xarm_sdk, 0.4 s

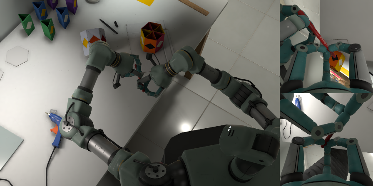R 481 153 104, -2 64 -77, 4 -77 -64, 5, tips 0 -13 131, 6 7 130, -6 7 130. L 559 149 112, 1 -64 -77, 0 77 -64, 4, tips 0 15 133, 7 -4 133, -6 -4 133. Camera -145 352 1375, 43 -13 -89, -20 -98 5
right.set_servo_cartesian([481.0, 152.6, 104.5, -140.2, -0.4, 2.4])
right.set_gripper_position(29)
right.move_thumb(0.0, -13.0, 130.7)
right.move_index(6.1, 6.9, 130.1)
right.move_middle(-5.8, 6.9, 129.8)
left.set_servo_cartesian([558.9, 149.2, 111.8, -139.9, 0.1, -179.6])
left.set_gripper_position(26)
left.move_thumb(0.0, 14.8, 132.7)
left.move_index(7.1, -4.4, 132.8)
left.move_middle(-6.3, -3.7, 132.8)

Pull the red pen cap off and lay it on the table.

right.set_servo_cartesian([466.7, 152.5, 103.8, -139.6, -0.1, 3.0])
right.set_gripper_position(11)
right.move_thumb(0.0, 2.7, 118.6)
right.move_index(-9.9, -8.1, 110.1)
right.move_middle(7.2, -8.1, 115.8)
left.set_servo_cartesian([577.9, 150.7, 111.9, -140.0, 0.2, -179.5])
left.set_gripper_position(0)
left.move_thumb(0.0, 8.8, 129.7)
left.move_index(-0.4, 0.1, 127.3)
left.move_middle(0.3, 0.2, 127.3)
